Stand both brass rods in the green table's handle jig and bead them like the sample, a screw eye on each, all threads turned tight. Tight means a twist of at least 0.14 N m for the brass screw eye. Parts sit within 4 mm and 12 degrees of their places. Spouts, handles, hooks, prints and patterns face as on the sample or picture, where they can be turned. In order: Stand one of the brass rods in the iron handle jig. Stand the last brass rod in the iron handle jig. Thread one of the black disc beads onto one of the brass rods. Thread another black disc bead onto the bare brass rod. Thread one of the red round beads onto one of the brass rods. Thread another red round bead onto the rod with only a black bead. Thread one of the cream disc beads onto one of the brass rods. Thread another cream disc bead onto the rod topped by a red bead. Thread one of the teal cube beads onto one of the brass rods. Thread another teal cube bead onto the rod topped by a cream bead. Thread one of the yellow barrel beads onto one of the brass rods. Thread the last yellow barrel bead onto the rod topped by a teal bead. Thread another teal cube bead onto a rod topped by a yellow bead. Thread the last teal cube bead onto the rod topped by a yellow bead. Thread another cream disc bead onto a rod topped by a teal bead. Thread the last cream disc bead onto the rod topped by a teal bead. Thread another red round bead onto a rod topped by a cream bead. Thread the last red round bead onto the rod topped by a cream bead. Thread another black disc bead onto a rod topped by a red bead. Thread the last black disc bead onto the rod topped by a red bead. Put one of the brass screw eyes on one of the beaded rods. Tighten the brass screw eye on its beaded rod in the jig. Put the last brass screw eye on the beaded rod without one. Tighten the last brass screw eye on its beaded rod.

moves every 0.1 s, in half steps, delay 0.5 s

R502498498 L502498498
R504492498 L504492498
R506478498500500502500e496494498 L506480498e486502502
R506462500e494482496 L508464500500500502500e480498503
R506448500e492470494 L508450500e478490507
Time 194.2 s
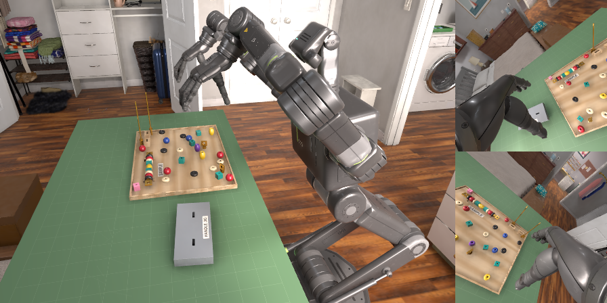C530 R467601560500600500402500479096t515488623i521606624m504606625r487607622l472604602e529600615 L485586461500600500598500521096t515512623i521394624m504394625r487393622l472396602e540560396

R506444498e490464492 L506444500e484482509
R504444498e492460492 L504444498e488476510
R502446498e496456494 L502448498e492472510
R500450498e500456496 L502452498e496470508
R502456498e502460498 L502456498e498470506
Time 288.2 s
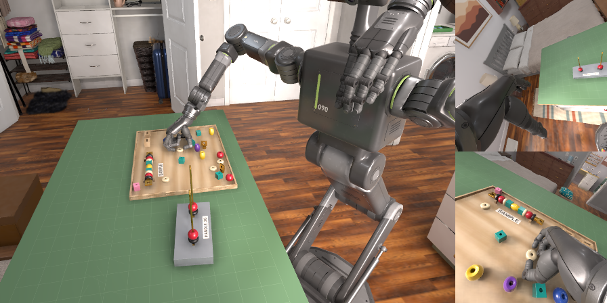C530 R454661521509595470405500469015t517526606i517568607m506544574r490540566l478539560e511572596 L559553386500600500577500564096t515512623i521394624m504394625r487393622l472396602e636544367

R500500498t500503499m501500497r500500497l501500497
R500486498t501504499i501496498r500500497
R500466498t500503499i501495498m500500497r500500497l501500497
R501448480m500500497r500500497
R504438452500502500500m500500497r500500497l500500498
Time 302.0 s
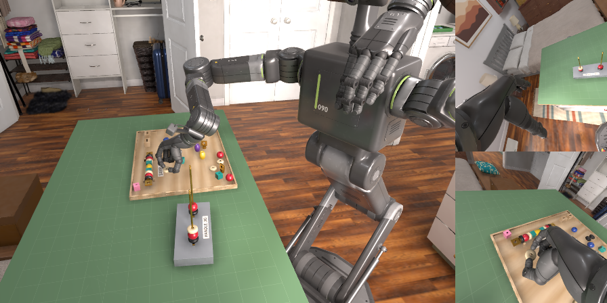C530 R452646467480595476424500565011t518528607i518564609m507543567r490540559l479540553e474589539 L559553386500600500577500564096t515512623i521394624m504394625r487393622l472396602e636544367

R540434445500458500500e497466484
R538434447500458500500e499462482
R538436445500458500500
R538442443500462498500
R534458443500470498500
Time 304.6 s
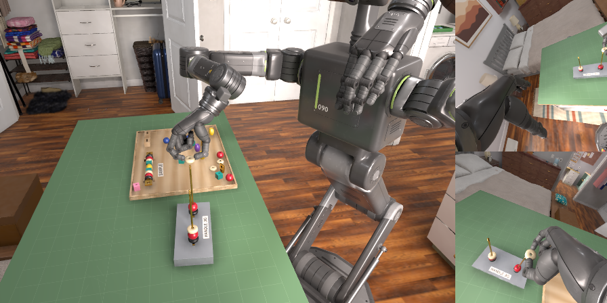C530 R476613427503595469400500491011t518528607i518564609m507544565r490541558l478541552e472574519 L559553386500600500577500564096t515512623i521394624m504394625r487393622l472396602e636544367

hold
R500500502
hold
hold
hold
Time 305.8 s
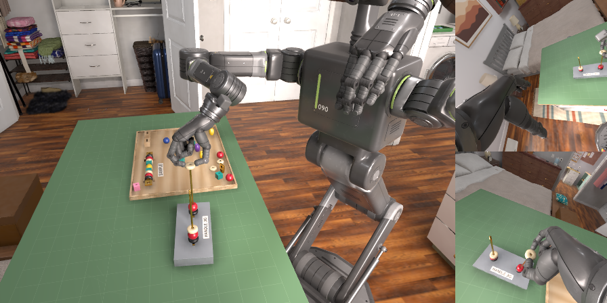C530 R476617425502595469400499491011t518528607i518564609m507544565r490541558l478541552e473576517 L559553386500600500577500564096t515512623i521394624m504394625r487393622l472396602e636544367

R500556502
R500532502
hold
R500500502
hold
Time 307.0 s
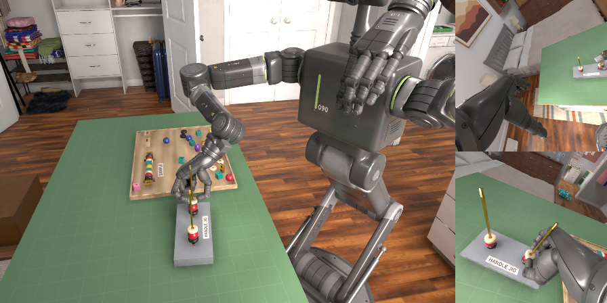C530 R476644425503595469400500491011t518528607i518564609m507544565r490541558l478541552e473589517 L559553386500600500577500564096t515512623i521394624m504394625r487393622l472396602e636544367

R499490518t499496500m500500506
R497476534m500500506r500499506l500500503
R492468550m500500505l501499504
R492474556r500499505l501498503e496480552
R491498542500504498500r500500502l501499503
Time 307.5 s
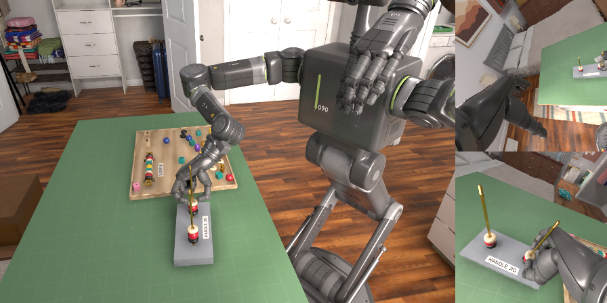C530 R476645425503595469400500491014t517526607i518566609m507544565r490541558l478541552e473590517 L559553386500600500577500564096t515512623i521394624m504394625r487393622l472396602e636544367

R489520518500506498500r500500502
R494524502500506500500
R496512498
hold
hold
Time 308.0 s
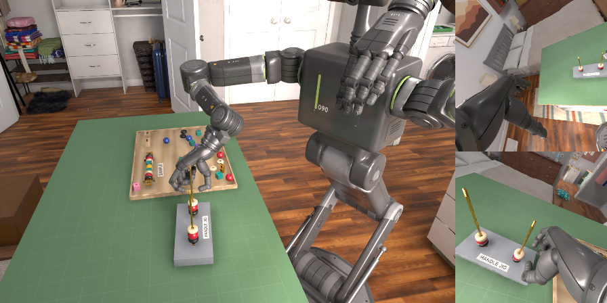C530 R475641433502595469400499491020t516522607i517572608m507543573r490540564l478540558e472588525 L559553386500600500577500564096t515512623i521394624m504394625r487393622l472396602e636544367

hold
R500498502i499501502
Rt501495508i498508510
Rt503483516i498520516
Rt499472515i499526513
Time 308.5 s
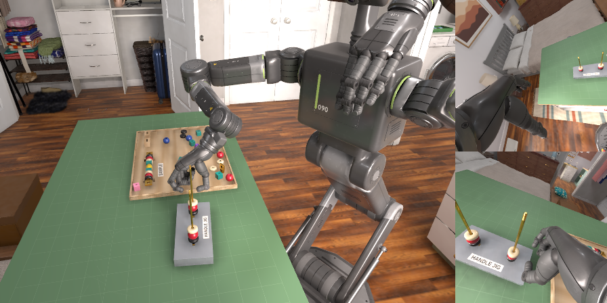C530 R474644435501595469400500494021t516522607i517572608m507543574r490540566l479539559e473589526 L559553386500600500577500564096t515512623i521394624m504394625r487393622l472396602e636544367

Rt500473507i501520505
Rt497483500i501512499
hold
hold
hold
R493498530500502500500t500505501i500495501
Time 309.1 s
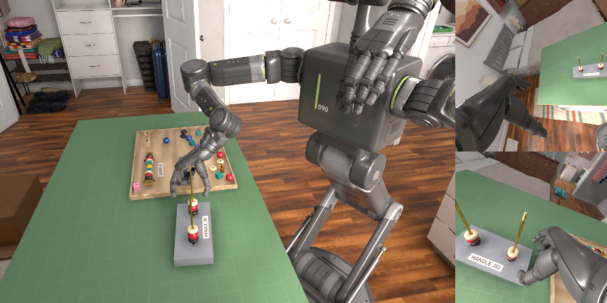C530 R474644435502595469400500494057t517499624i514598625m507543574r490540566l479539559e473589526 L559553386500600500577500564096t515512623i521394624m504394625r487393622l472396602e636544367

R486498562500506500500t500511502i500489502
R477498593500510498500t500512501i500488501
R475498607500512498500t500512500i500487500e513488598
R472498615500512500500t500510500i500488500e521484609
R474498615500512500500t500511500i500488500e528482613
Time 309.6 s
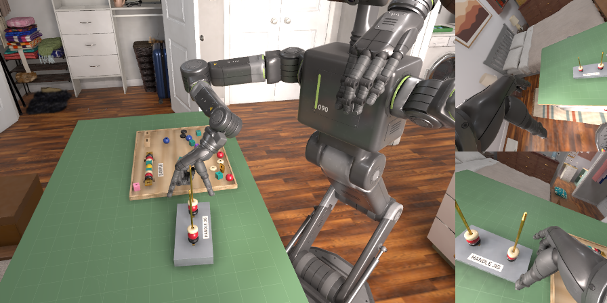C530 R474644435502595469400500494071t515488623i515605624m507543574r490540566l479539559e473589526 L559553386500600500577500564096t515512623i521394624m504394625r487393622l472396602e636544367

R472500617500512500500t500512500i500488500
R472498615500512500500t500510500i500488500
R472500617502512500500t500509500i500490500
R472498615502512500500t500509500i500495500
R472502611500512500500t500502499i500495499r500500499
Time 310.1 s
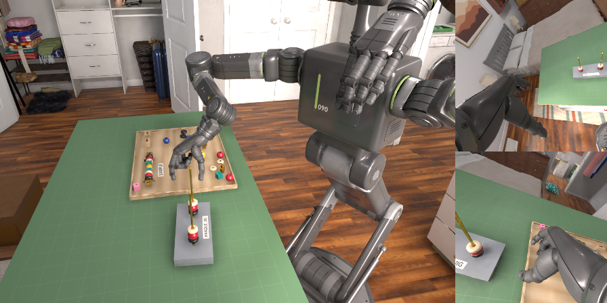C530 R468644458499595469400500503043t516506625i515585625m507543574r490540566l479539559e475587546 L559553386500600500577500564096t515512623i521394624m504394625r487393622l472396602e636544367

R475508605500510500500t501516496i502481495m500500498r500501498l500500498
R479522585500508500500t500503500i500499500m500500501r501500500l500499500
R486534560t500511498i501493498m500500499r500500499l501500500
R491528530t499495501i499509502m500500501r500500501l500500501
Rt499496501l500500501
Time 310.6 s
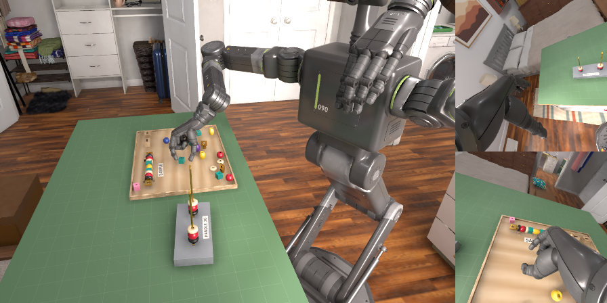C530 R462644487496595469401500513020t515522625i515570625m507543574r490540566l479539559e487583573 L559553386500600500577500564096t515512623i521394624m504394625r487393622l472396602e636544367

hold
hold
hold
hold
hold
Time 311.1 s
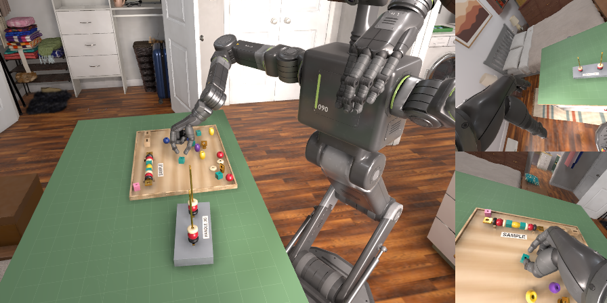C530 R458649503495595469401500517010t515529623i516564624m507543574r490540566l479539559e500580587 L559553386500600500577500564096t515512623i521394624m504394625r487393622l472396602e636544367

R498500494
hold
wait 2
R500508500500496500500
R500520502500494500500
R500530502500494500500
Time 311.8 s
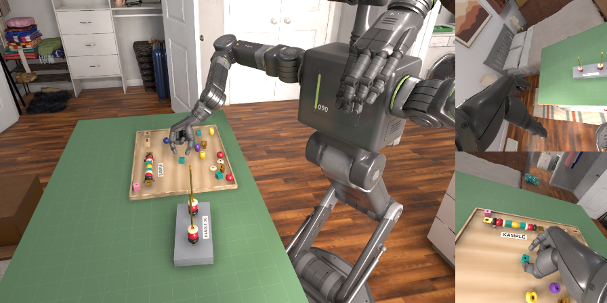C530 R458649502495595469401500517015t515525624i515568625m507543574r490540566l479539560e499581587 L559553386500600500577500564096t515512623i521394624m504394625r487393622l472396602e636544367

R500530500
R500524498
R500518498
hold
hold
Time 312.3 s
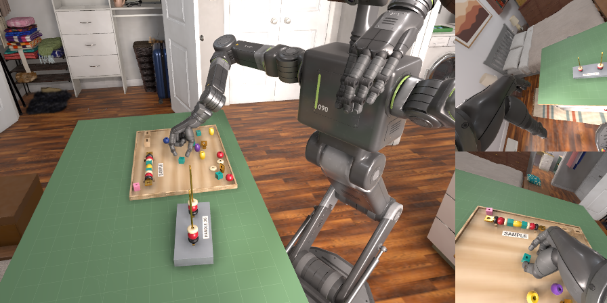C530 R458652502495595469401500515015t515525624i515568625m507543574r490540566l479539560e499581587 L559553386500600500577500564096t515512623i521394624m504394625r487393622l472396602e636544367

hold
Rt500503500i499499500
Rt501505500i500496500
Rt500505500
Rt500505500i500496500
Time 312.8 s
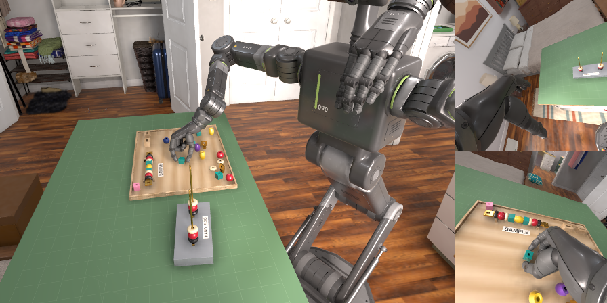C530 R458656502496595469401500514015t515525624i515568625m507543574r490540566l479539560e498582586 L559553386500600500577500564096t515512623i521394624m504394625r487393622l472396602e636544367

Rt500504500i500496500
Rt500504500i500496500
Rt500501500i500499500
Rt500505498i501495498m500500499r500500499l500500499
Rt501509497i502491497m500500497r500500497l501500497
Rt501511497i502490497
R500498500i501490497m500500497r500500497l501501497
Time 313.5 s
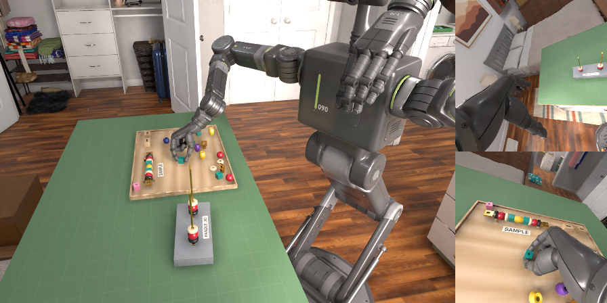C530 R458656502496595469401500514007t515532625i515563625m507543574r490540566l479539560e498582586 L559553386500600500577500564096t515512623i521394624m504394625r487393622l472396602e636544367

R500482500m500500497r500500497l501501497
R500462496t501510497m500500497r500500497
R503442478500498500500m500500497r500500497l500500498
R509434456500496500500
R514432430500494500500m500500497r500501497l500500498
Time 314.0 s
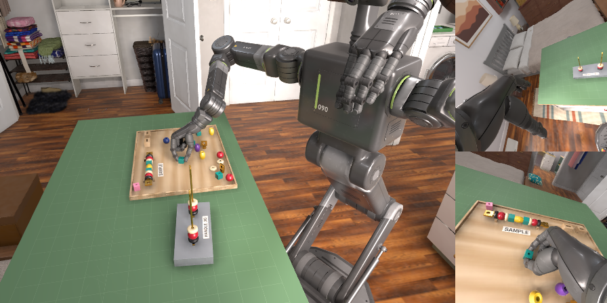C530 R458656502496595469401500514005t515533624i516562625m507543571r490540563l479539557e498582586 L559553386500600500577500564096t515512623i521394624m504394625r487393622l472396602e636544367

R517432412500494500500
R519434403502492500500m500500497l500501498e436502426
R519434401502492500500m500501498r499501498e435490416
R519434403500492500500e441484408
R519434405500494500500e447486406
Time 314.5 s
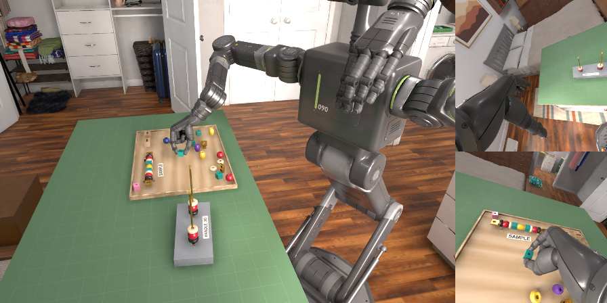C530 R460645497496595469401500512005t515533624i515562625m507544567r490540559l479540553e498581586 L559553386500600500577500564096t515512623i521394624m504394625r487393622l472396602e636544367

R521432403500492498500m500501499r500502499l500501500e453484400
R521434403500492498500e459476399
R521436405500492500500
R521434405498494502500
R521434405498492500500
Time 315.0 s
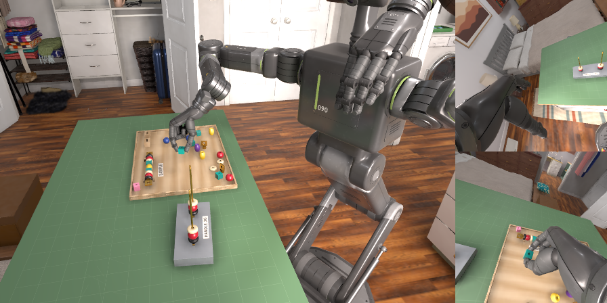C530 R464630474498595469400500506005t515533624i515562625m507544563r490542556l478541551e484580569 L559553386500600500577500564096t515512623i521394624m504394625r487393622l472396602e636544367

R521434405498492500500
R521438403500492500500e493462398
R521448399500492500500
R521474395500492500500
R523498393498492500500
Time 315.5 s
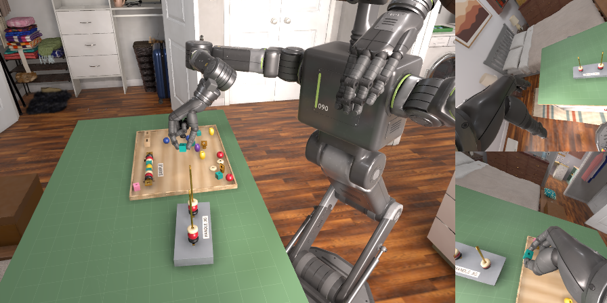C530 R469614451500595469400500500006t515533624i515562625m507545563r490543556l478542551e474575544 L559553386500600500577500564096t515512623i521394624m504394625r487393622l472396602e636544367

R521522399
R519528409498494500500e519510411
R514524426e518504431
R512514444
R505506470
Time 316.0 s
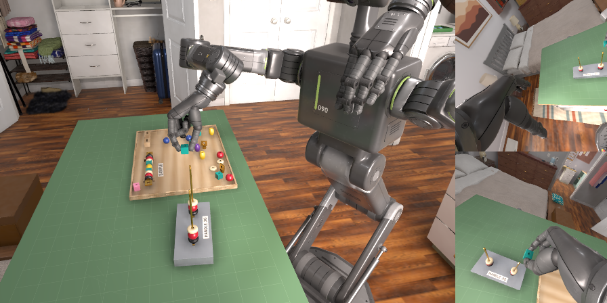C530 R474603426502595470400500494006t515533624i515562625m507545563r490543556l478542551e473568520 L559553386500600500577500564096t515512623i521394624m504394625r487393622l472396602e636544367

hold
hold
hold
hold
hold
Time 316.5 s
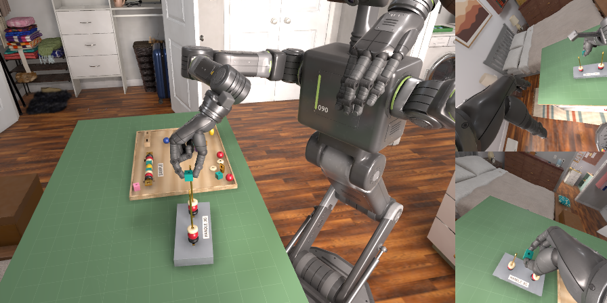C530 R478608407503595469400501490006t515533624i515562625m507545563r490543556l478542551e477569500 L559553385500600500577500564096t515512623i521394624m504394625r487393622l472396602e636544367

hold
R500498506
hold
R500498506
hold
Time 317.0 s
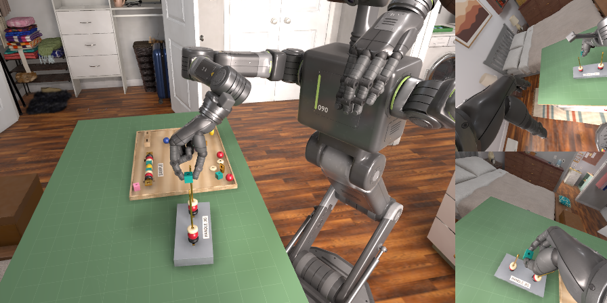C530 R478608406503595469400500490006t515533624i515562625m507545563r490543556l478542551e477570499 L559553386500600500577500564096t515512623i521394624m504394625r487393622l472396602e636544367

hold
R502500488500492500500
R503502472500484500500
R501504468500480500500
R501506478500480500500
R500508490500486500500
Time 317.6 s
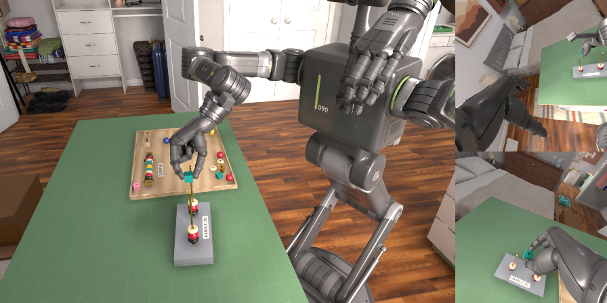C530 R478608407503595469400500490006t515533624i515562625m507545563r490543556l478542551e477570499 L559553386500600500577500564096t515512623i521394624m504394625r487393622l472396602e636544367

R500510500
R500512504
R500514504
hold
hold
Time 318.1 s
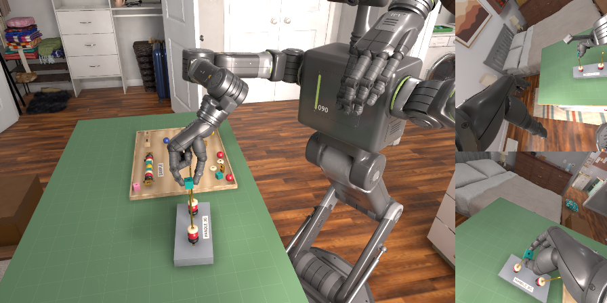C530 R478609401507595470402500479006t515533624i515562625m507545563r490543556l478542551e477571497 L559553385500600500577500564096t515512623i521394624m504394625r487393622l472396602e636544367

hold
R500518502
R500540502
R500564504e498528502
R500574502
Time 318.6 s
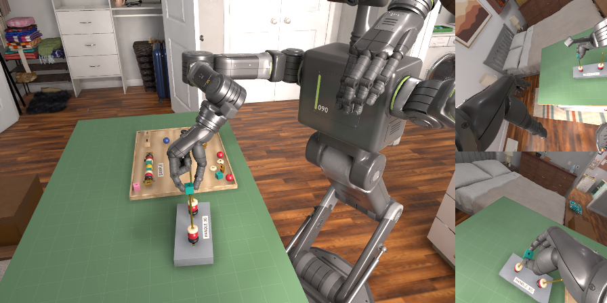C530 R478612401508595470403500476006t515533624i515562625m507545563r490543556l478542551e477573498 L559553386500600500577500564096t515512623i521394624m504394625r487393622l472396602e636544367

R500580502
R500580502
R500566502
R500552504
R502530502e502510498
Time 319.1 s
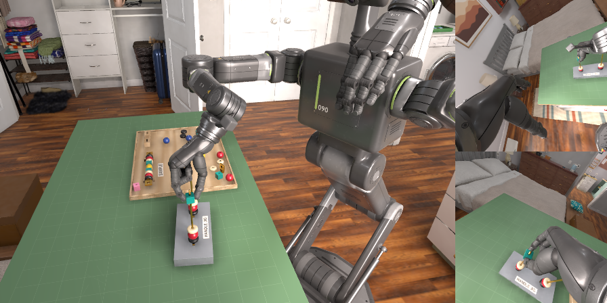C530 R478621401508595470403500476006t515533624i515562625m507545563r490543556l478542551e477576498 L559553386500600500577500564096t515512623i521394624m504394625r487393622l472396602e636544367

hold
hold
R500498504
hold
Rt501505499i501495499
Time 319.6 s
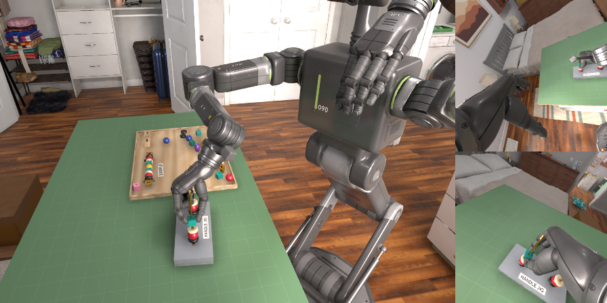C530 R479637401508595470403500476006t515533624i515562625m507545563r490543556l478542551e477585498 L559553386500600500577500564096t515512623i521394624m504394625r487393622l472396602e636544367

R500500502t500499500i500499500
R500502502i500501500
R500504502t500499500i500501500
R500504502t500498500i500502500
R500504502t500497500i500503500
R498488508t500495500i500505500m500498503r500498504l501498502
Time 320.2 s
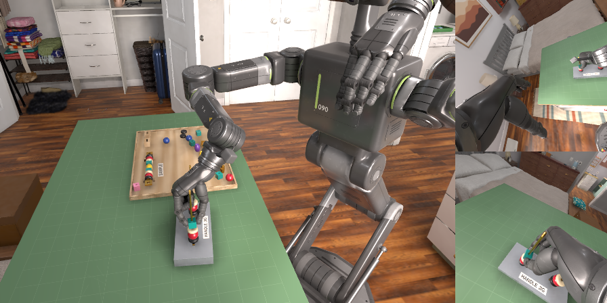C530 R479638401508595470403500476006t515533624i515563625m507545563r490543556l478542551e477585498 L559553386500600500577500564096t515512623i521394624m504394625r487393622l472396602e636544367

R495458516i500503500m500498507r500499503l501498503
R495420520t500497500m499499508r500498507l500498506
R497394516m499500506r500500504e494444512
R497380516m500500502r500500504e496436512
R497378522500498500500m500500502r500500502l501500502e495438520
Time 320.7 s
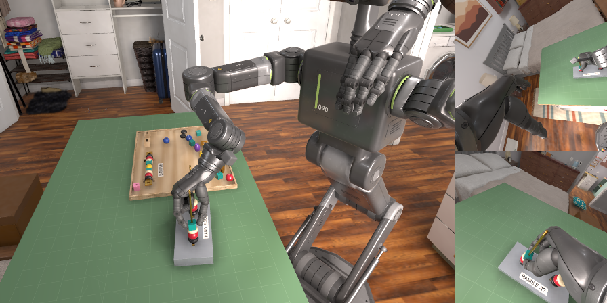C530 R479639401508595470403500476012t515529624i515566625m507545563r490543556l478542551e477586497 L559553386500600500577500564096t515512623i521394624m504394625r487393622l472396602e636544367

R494400548500496500500m500500502r500500502e491454542
R489432584500492500500m500500502l501500502e484470578
R486462612500490500500m500500502r500499501e478488613
R484484626500490500500r500499501e484498626
R484504626500490500500r500499501
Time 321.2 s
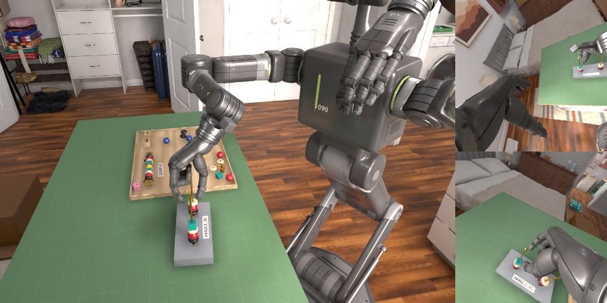C530 R478618404508595470403500476015t515525624i515569625m506543571r490541563l478539558e476577501 L559553386500600500577500564096t515512623i521394624m504394625r487393622l472396602e636544367

R486514622500490500500
R486530620502488498500
R486538618502488498500
R486542618502488500500
R486544618500490500500
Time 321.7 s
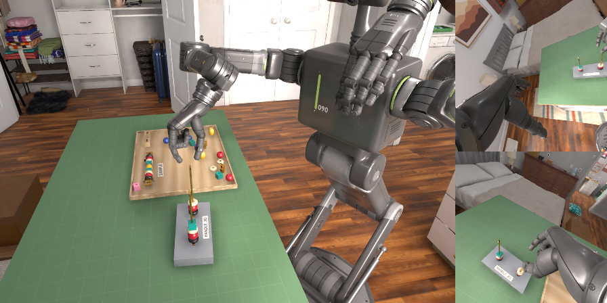C530 R475606426509595470405500470015t515525624i515568625m506543574r490541565l479539560e473571521 L558553386500600500577500564096t515512623i521394624m504394625r487393622l472396602e636544367

R486544616500490500500
R486544616500490498500
R486544616500488500500
R486544616500490500500
R486544616500490500500
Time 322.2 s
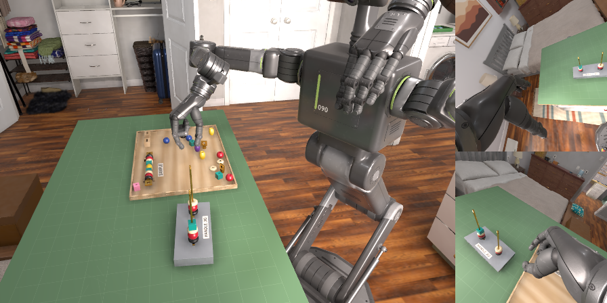C530 R473614455512595472408500461015t515525624i515568625m506543574r490540566l479539560e477577553 L559553386500600500577500564096t515512623i521394624m504394625r487393622l472396602e636544367

R486544616502490498500
R484542614502490500500e600492573
R484544612500490500500e596492559
R484544612500488500500e590492549
R484544614500488500500e581488537
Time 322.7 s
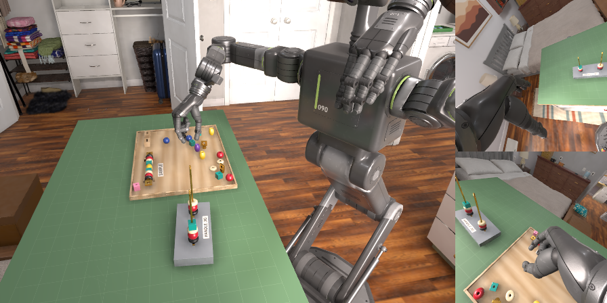C530 R470625483514595472412500453015t515525624i515568625m506543574r490540566l479539560e496579583 L559553386500600500577500564096t515512623i521394624m504394625r487393622l472396602e636544367

R484544614502488500500e569490528
R485546610502490500500e559498522
R487548594502492500500e542510513
R492552570500494500500e528514509
R495542540
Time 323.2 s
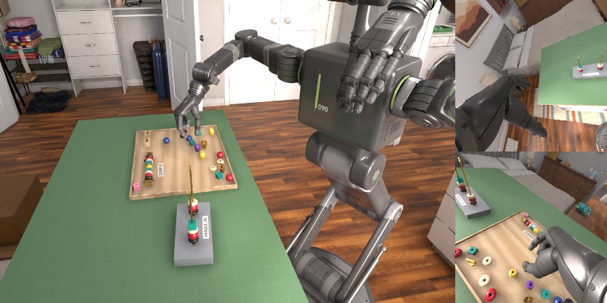C530 R467636511517595474416500446015t515525624i515568625m506543574r490540566l479539560e520577600 L559553386500600500577500564096t515512623i521394624m504394625r487393622l472396602e636544367

R497524518
hold
hold
hold
hold
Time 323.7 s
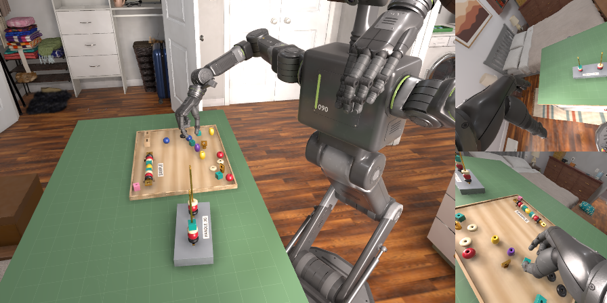C530 R465647533518595475420500441015t515525624i515568625m506543574r490540566l479539560e533577605 L559553386500600500577500564096t515512623i521394624m504394625r487393622l472396602e636544367

R498500496
R498500494
hold
R500498496
hold
hold
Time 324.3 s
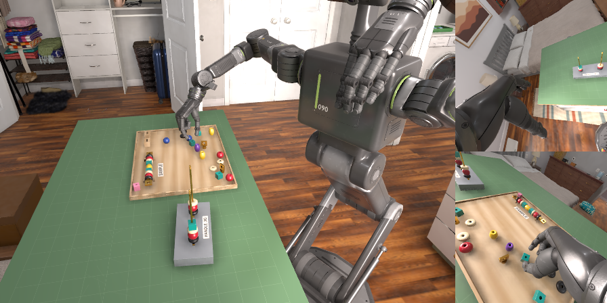C530 R464649535518595475420500440015t515525624i515568625m506543574r490540566l479539560e533578605 L559553386500600500577500564096t515512623i521394624m504394625r487393622l472396602e636544367

R500510498
R498520498500498500500
R498528498
R498528498
R500524498
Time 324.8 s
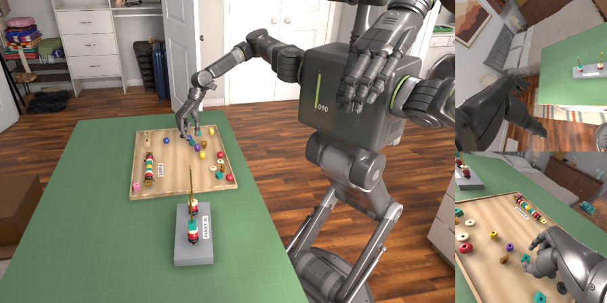C530 R464649534518595475420500440015t515525624i515568625m506543574r490540566l479539560e532578605 L559553386500600500577500564096t515512623i521394624m504394625r487393622l472396602e636544367

R500518498
hold
R498502498
hold
hold
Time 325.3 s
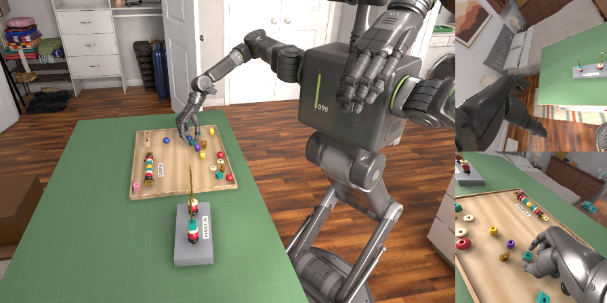C530 R464655534519595475420500440015t515525624i515568625m506543574r490540566l479539560e531579604 L559553386500600500577500564096t515512623i521394624m504394625r487393622l472396602e636544367

hold
R500500498t500505500i500496500
hold
Rt500505500i500495500
Rt500504500i500495500
Rt500504500i500495500
Rt500499500i500499500
Rt500504499i500496499m500501499l500500499
